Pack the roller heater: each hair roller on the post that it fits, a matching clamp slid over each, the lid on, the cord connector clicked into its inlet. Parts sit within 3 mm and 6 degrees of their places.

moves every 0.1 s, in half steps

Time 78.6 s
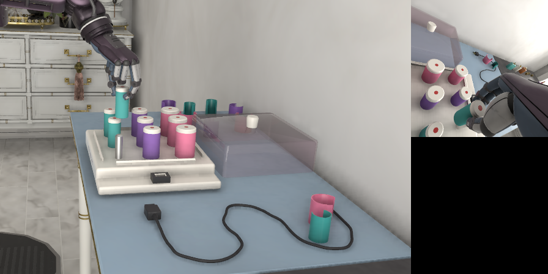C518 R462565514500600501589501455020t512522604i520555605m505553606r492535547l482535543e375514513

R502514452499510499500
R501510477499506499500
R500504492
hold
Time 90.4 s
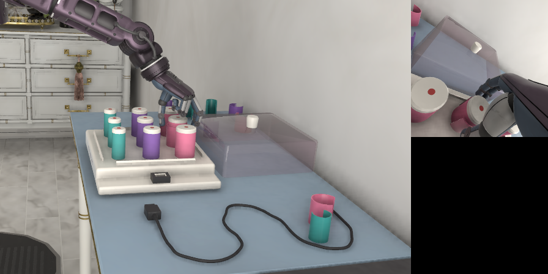C518 R490584535500600500600500492055t513505605i520572605m505573606r492535547l481534544e406513525

R492440556500488500500r500498504l501499502
R488456590500484500500r500499504l500500501
R487480616500478500500r500500504l500500501
R487496621500476500500
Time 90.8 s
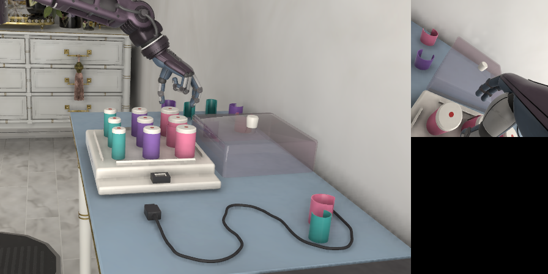C518 R489574549500600500600500501056t513505605i520573605m505573606r492533554l482533547e405511524

R487510624500472500500
R485516623500472500500l500500501
R485522620501472501500l500500501e544492533
R485520620501470501500l500500501e547492539
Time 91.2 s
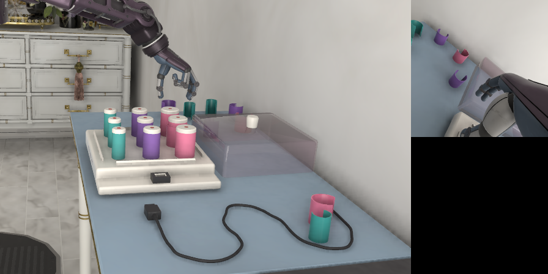C518 R486577572500600500598500519056t513505605i520573605m505573606r492534555l482533548e412512529

R487520618500470500500l501500502e548494543
R485522620500470500500
R485520620500472500500l500500501
R485520620500472500500
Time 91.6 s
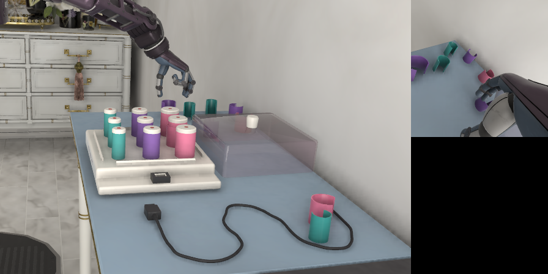C518 R484581594499600500593501538056t513505605i520573605m505573606r492534555l482533550e421512538

R485522620500474500500
R487520618501476499500e547512568
R486518608501480499500
R488516596500482500500
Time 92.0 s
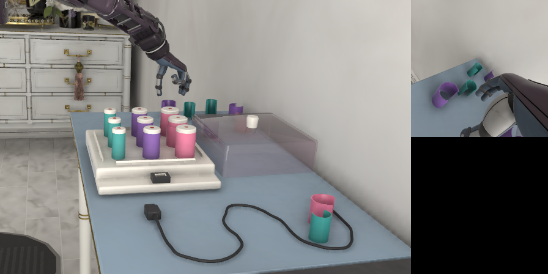C518 R482585616499600500585500552056t513505605i520573605m505573606r492534555l482533550e430514551

R490512575500488500500
R492508553500492500500
R495504530
hold
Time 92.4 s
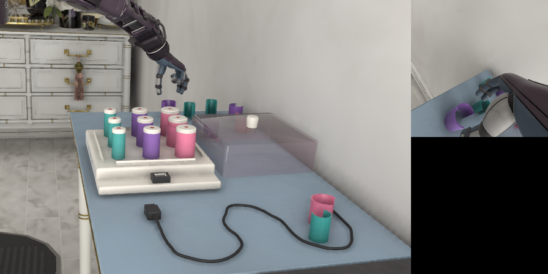C518 R481587627499600500582501557056t513505605i520573605m505573606r492534555l482533550e434517558

hold
hold
R496522501t500504500i500495500m500495500
R496544501501500499500
R496554501t500504500i500495500m500495500
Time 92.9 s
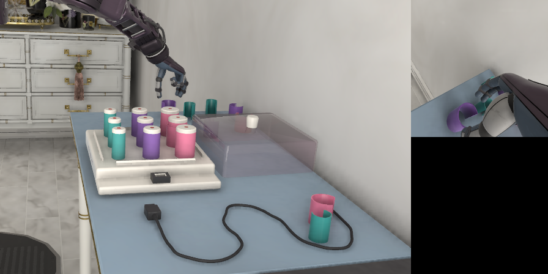C518 R480591628499600500582501557050t513508605i520569605m505570606r492534555l482533550e434519559

R497544500t500504500i500495500m500494500
R497526500t500504500i500495500m500494500
R499512501t500504500i500495500m500494500
R499502501t500504500i500495500m500494500
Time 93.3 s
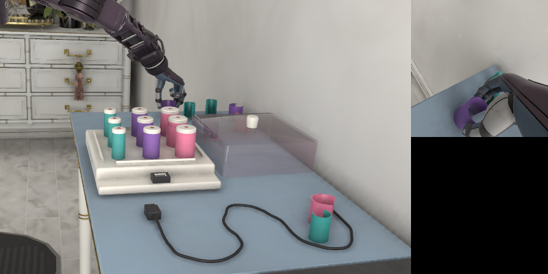C518 R480597627500600501582500557039t513512605i520564605m505563606r492534555l482533550e433523560

R499500501t499500500i500495500m500494500
Ri500499500m500499499
R499498501t500508499i499498499m500497498l500500499
R499488499t502517498i499495499m500495498r500500498l501500498
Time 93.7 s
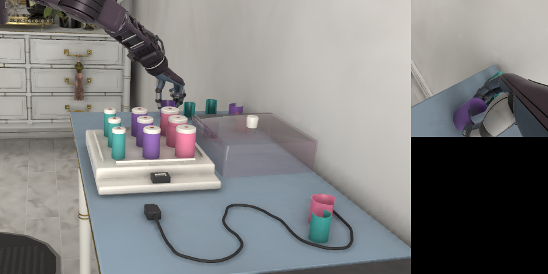C518 R481597628500600501582500557038t512510605i520561606m505561606r492534555l482533550e434523560

R496474493499502499500t502521496i499492498m500492497e499482490
R493462471499508499500t502519496m500491497r500500498l501500498e491472470
R489458447500514500500t501519496i499490498m500489497r500500498l501500498
R485456422500522500500r500500498
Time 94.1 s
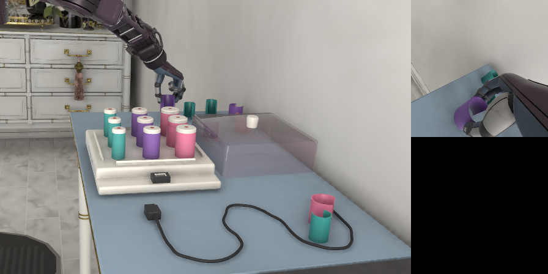C518 R480591623500600500584500554035t513514604i520561605m505561605r492534553l483533547e432519555

R484454406500528500500r500500498l500500498
R481456397500532500500
R482458395500534500500r500500498l500500498
R480460393500536500500
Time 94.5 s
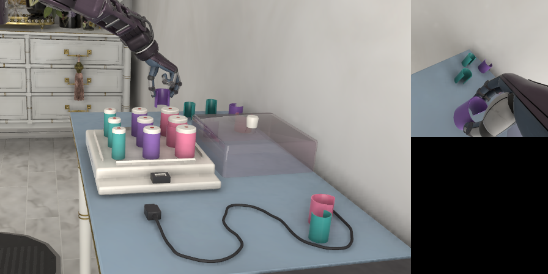C518 R477583604501600501593499536035t513514605i521561605m505561605r492534551l483533545e423516540

R482460392499538501500r499500498l500501498e439480434
R482460392499540501500e439476440
R483462393499540501500
R482464395500540500500r500501499l500501499
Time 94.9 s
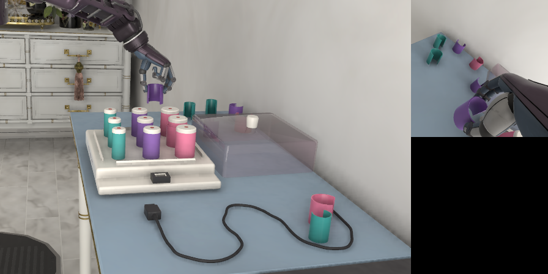C518 R474576583500600501599499511035t513514605i521561605m505561605r491534549l482534544e411512528

R483466393500538500500
R482468392500536500500
R482470392499534501500
R484476400499528501500t502519496r500501499
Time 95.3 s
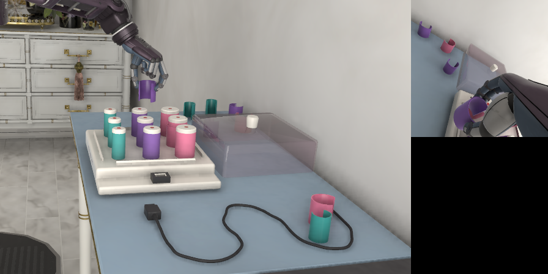C518 R470570562501600501599499487035t513514605i521561605m505561605r492535548l482535543e397511520

R485484413499522501500
R490496436500516500500
R492506456500512500500
R497508479
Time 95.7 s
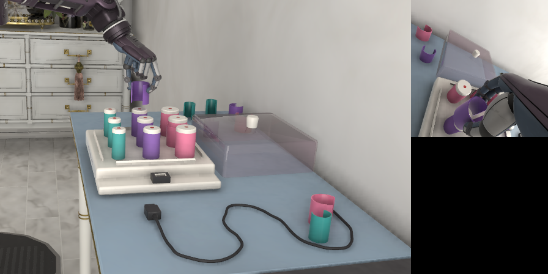C518 R468568548500600501597500475035t513514605i521561605m505560605r492535547l482535543e389511517

R499506493
hold
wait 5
R500500503
hold
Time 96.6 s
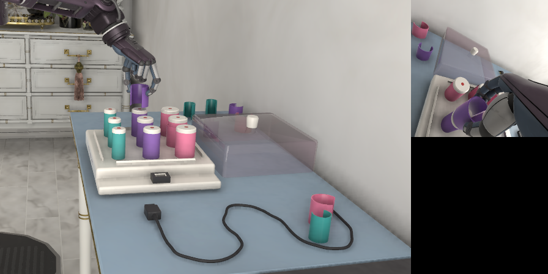C518 R468569547500600501597500474035t513514605i521561605m505560605r492535547l482535543e389511516

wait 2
R500504503
R500512503
R500530503501500501500
R500550503
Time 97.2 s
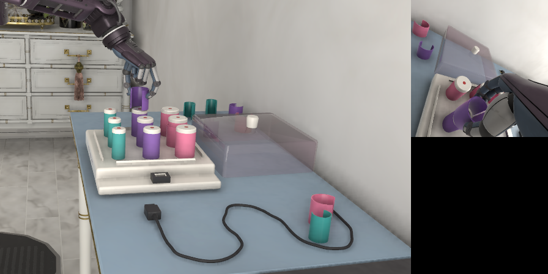C518 R468572548500600501597500474035t513514605i521561605m505560605r492535547l482535543e390512517

R501570501
R499580501
R499562501t500519496m500490497r500501500
R499538501
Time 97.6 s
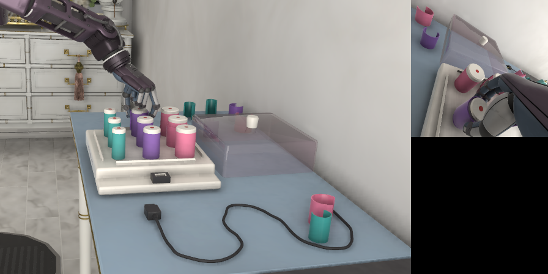C518 R468585547499600502597501474035t513514605i521561605m505560605r492536547l482535543e394514518

R499514501
R499504501
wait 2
Rt501510499i499495499m500495499
R499498501t500501500i499500500m500499500
Rt500498500i500502500m500502500
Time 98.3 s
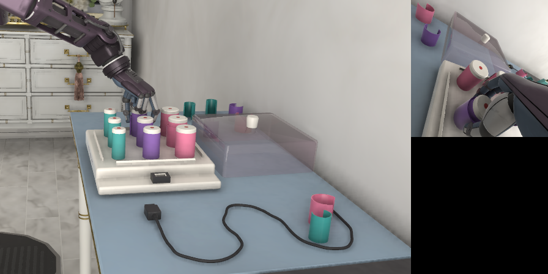C518 R468587547500600501597501474036t513513605i520561605m506561606r492536547l482535543e394514519

R499496501t500496500i500504500m500504500
R500486503t500494500i500508500m500509500r500500501l500500501
R501470504r500500503l501498502
R504450513t500499500m500505500r500499504l500499504
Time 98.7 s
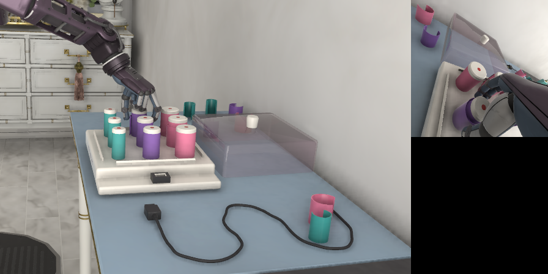C518 R468586547500600501597501474047t512508605i520567605m506567606r492536548l482535543e394513518

R507438526t500502500m500501500r500498506l500499503
R519444562500502500500e532488511
R530462592l500500501e567488531
R541484615499504499500r500500502l500500501
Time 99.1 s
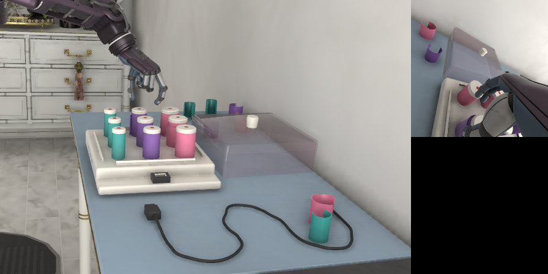C518 R471575557500600502596501473049t513509605i520570605m506570606r492534554l482533547e399512521

R541498618l500500501
R541506620499504499500l500500501
R538510618500504500500l500500501
R539514619500504500500l500500501
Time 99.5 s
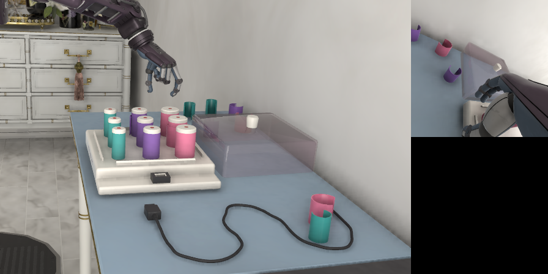C518 R478575576500600501596500471049t513509605i520570605m506570606r492534555l482533548e417512533

R538516618500504500500l501500502e581510597
R536518616500504500500e571506598
R538518615499504499500
R538520615499504499500
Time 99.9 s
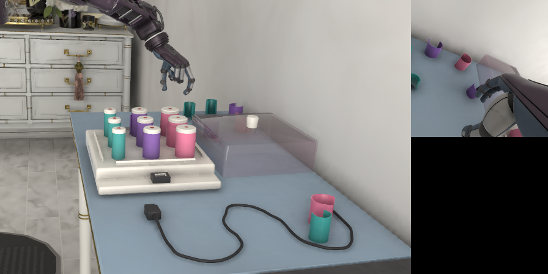C518 R486579598500600501595501468049t513509605i520570605m506570606r492534556l482533550e431514552

R538520615e549508618
R533522606500502500500e538502612
R529522590
R520522566499502499500
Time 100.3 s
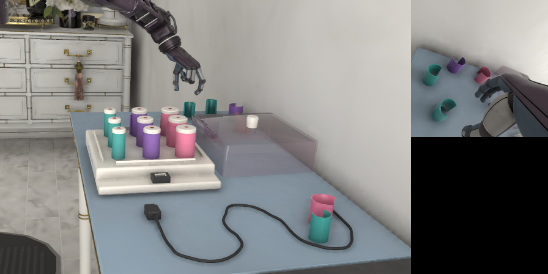C518 R494584621499600500594501467049t513509605i520570605m506570606r492534556l482533550e439516573

R514520544
R506512524
hold
R497500503501500499500
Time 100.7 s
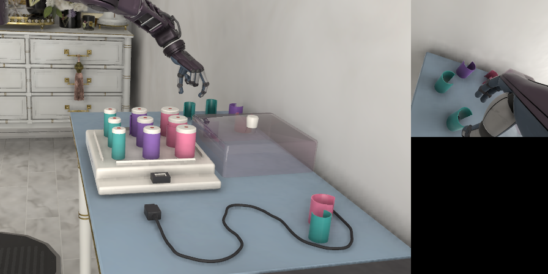C518 R496586627500600500594500466049t513509605i520570605m506570606r492534556l482533550e440518580

hold
hold
R497524500t500504500i500495500m500494500
R496546501
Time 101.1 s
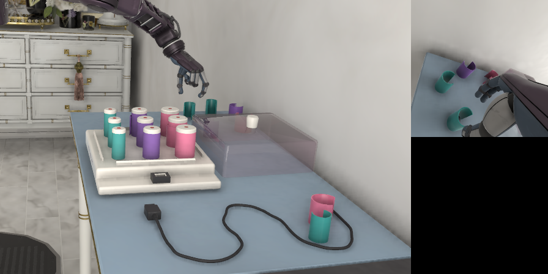C518 R496587627500600500594500466047t513510605i520569605m506569606r492534556l482533550e439519580

R494556500t500504500i500495500m500494500
R497544500t500504500i500495500m500494500
R497526500t500504500i500495500m500494500
R499512501t500504500i500495500m500494500
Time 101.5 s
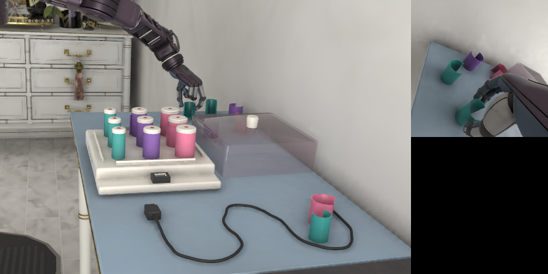C518 R495596626500600500594500466036t513514605i520563605m506561606r492534556l482533550e439525582

Rt500505500i500495500m500494500
Rt500505500i500495500m500494500
Rt500500499i500495500m500499499
R497498500t500506499i499498499m500496498
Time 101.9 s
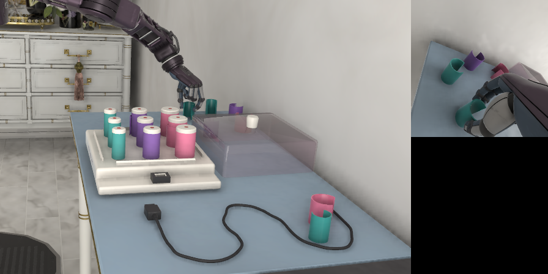C518 R496597627500600500594500466029t513515605i521557606m506557606r492534556l482533550e439525582

R496488498t501514497i499496498m499494497r500500498l500500498
R492476491t502521495i499494498m499491497
R483466472t501521495i499492498r500500497l500500498e500470462
R472464449500498500500t501519495m500490496l500500498
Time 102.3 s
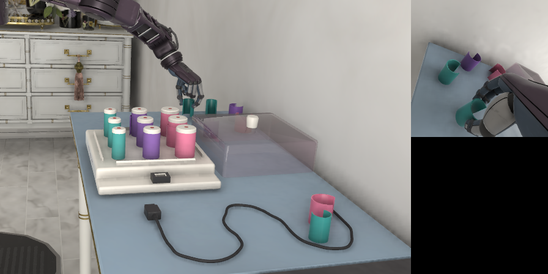C518 R495595626500600500594500466027t513518604i520558605m505557605r492534554l482533548e439523579

R459464426r500500498
R453462410r500500498l501500498
R449462403500498500500r500500498
R447464402499496501500
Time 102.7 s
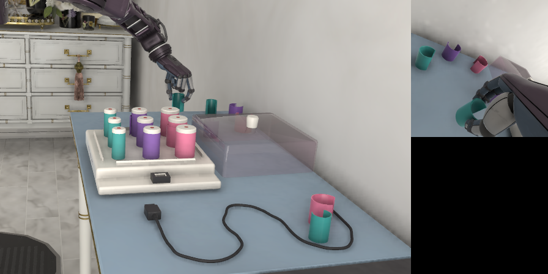C518 R488588611501600500594499467027t513518604i520558605m505557605r492534551l483533546e435517560

R444466402r500500498l500500498e446470392
R446466403499496501500e440474400
R446466400e430476401
R446468400500496500500r499501498l500501499e420480402
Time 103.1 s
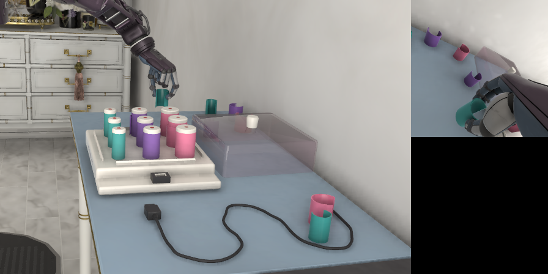C518 R477581590501600500595499470027t513518604i520558605m505557605r492534549l483533544e424512541

R446468400
R446468400500496503500
R446468400
R446468400499496501500
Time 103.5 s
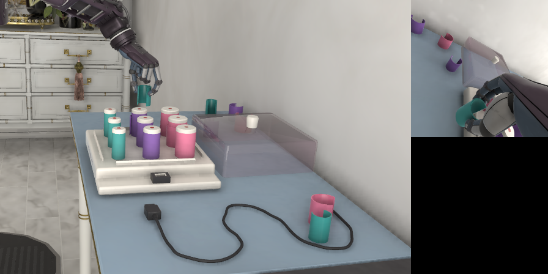C518 R467575571500600500596500472027t513518604i520558605m505557605r491535548l482534543e406510525

R446470400
R447472402500498500500
R451478409500498500500
R459484421
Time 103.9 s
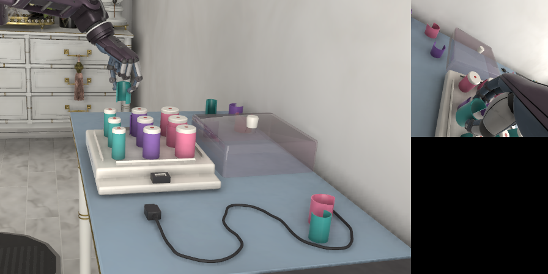C518 R457570552500600500596500473027t513518604i520558605m505557605r491535548l482534543e383513515

R468492439
R478500458t500518496m500490497r500501499l500501499
R488504478
hold
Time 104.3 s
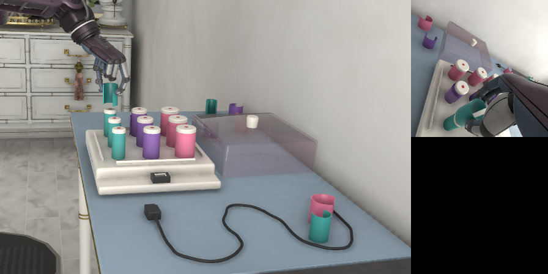C518 R452569543500600500596500474027t513518604i520557605m506557606r491535547l482535543e373514513

hold
hold
R500504503499500501500
R501512504
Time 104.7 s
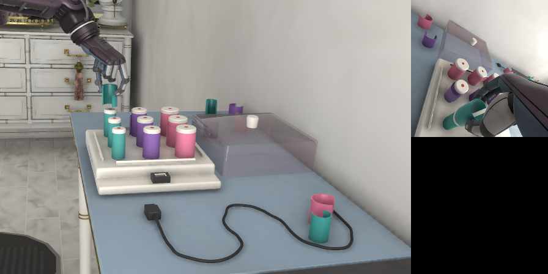C518 R452570543500600500596500474027t512518605i520557605m506557606r491536547l482535542e373514513

R501532504497498500500
R503550503
R500570503499500501500
R499578501
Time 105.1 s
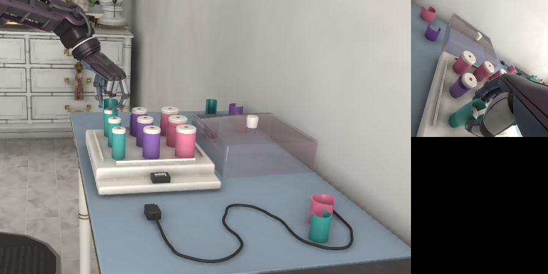C518 R452580543499600499597500474027t512518605i520557605m506557606r491536547l482535542e376514513

R499564501
R499540501
R500516503
hold
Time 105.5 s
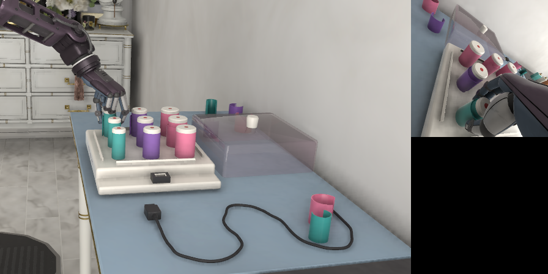C518 R452587543499600499597501474027t512518605i520557605m506557606r491536547l482535542e380514514

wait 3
Rt501514497i499494499m499492497
R500498503t500505499i500498499m500497499
Rt500499500i500501500m500501500
R499496501t500497500i500503500m500503500
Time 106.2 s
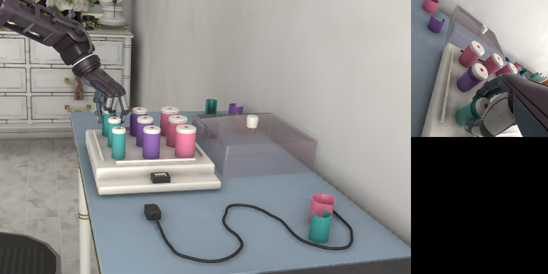C518 R452587543499600499597500474028t512517605i520558605m505557606r491536547l482535542e380514514

R500484500t500495500i500505500m500505500
R500470503t500492500i500510500m500512499r500500503l500499503
R502450509t500495500i500507500m500509499r500499503
R509438519500498500500t500498500r500498506l501498505
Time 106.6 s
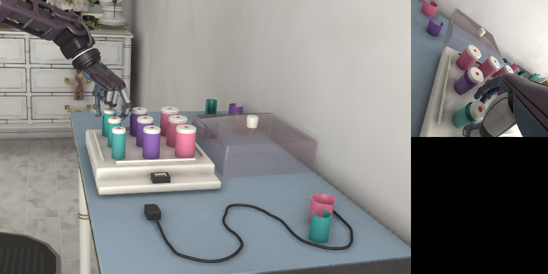C518 R452582543499600499597500474045t512510605i520567605m505568605r491535549l482534545e378513513

R528440548500494500500m500501500r500500503l500499502
R547456577500492500500t501501500r500500503l500500501
R560476597500492500500m500499500r500500502l500500501
R561492601500492500500r500499503e609486538
